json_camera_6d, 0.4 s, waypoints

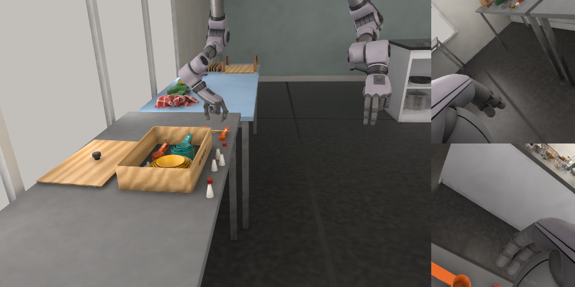R -2 -114 1468, 4 92 38, 95 8 -29, 51, tips 15 14 125, 23 80 126, 5 80 126, -11 40 66, -27 37 60. L 513 -93 1120, 3 92 39, 31 -38 87, 96, tips 15 10 123, 26 -104 125, 5 -104 125, -11 -40 66, -27 -38 59. Base. Camera 573, -4 -92 -38
{"right": {"position": [-0.002, -0.114, 1.468], "rotation": [0.303, -0.376, 0.876, 0.952, 0.083, -0.293], "gripper": 0.051, "thumb": [0.015, 0.014, 0.125], "index": [0.023, 0.080, 0.126], "middle": [0.005, 0.080, 0.126], "ring": [-0.011, 0.040, 0.066], "little": [-0.027, 0.037, 0.060]}, "left": {"position": [0.513, -0.093, 1.120], "rotation": [-0.950, -0.090, 0.298, 0.309, -0.379, 0.872], "gripper": 0.096, "thumb": [0.015, 0.010, 0.123], "index": [0.026, -0.104, 0.125], "middle": [0.005, -0.104, 0.125], "ring": [-0.011, -0.040, 0.066], "little": [-0.027, -0.038, 0.059]}, "base": [0.000, 0.000, 0.000]}

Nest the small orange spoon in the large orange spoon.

{"right": {"position": [0.026, -0.075, 1.506], "rotation": [0.232, -0.382, 0.895, 0.972, 0.056, -0.228], "gripper": 0.051, "thumb": [0.015, 0.014, 0.125], "index": [0.024, 0.079, 0.126], "middle": [0.005, 0.079, 0.126], "ring": [-0.011, 0.040, 0.065], "little": [-0.027, 0.037, 0.059]}, "left": {"position": [0.512, -0.093, 1.120], "rotation": [-0.950, -0.091, 0.298, 0.310, -0.378, 0.872], "gripper": 0.096, "thumb": [0.015, 0.011, 0.123], "index": [0.025, -0.104, 0.125], "middle": [0.005, -0.103, 0.125], "ring": [-0.011, -0.040, 0.066], "little": [-0.027, -0.038, 0.059]}, "base": [0.000, 0.000, 0.000]}
